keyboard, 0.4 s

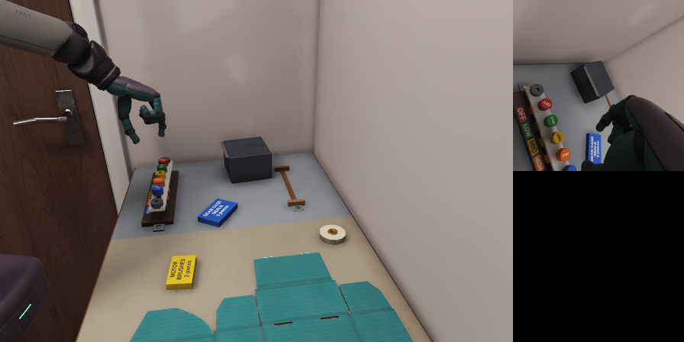R -249 311 809, 16 96 -21, 79 1 61, 28, tips 15 17 124, 15 76 125, 7 44 74, -10 40 66, -22 39 59. Base. Camera 483, -1 45 89, 100 3 0

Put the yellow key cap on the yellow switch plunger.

> a19 r8 s34 i8 j6
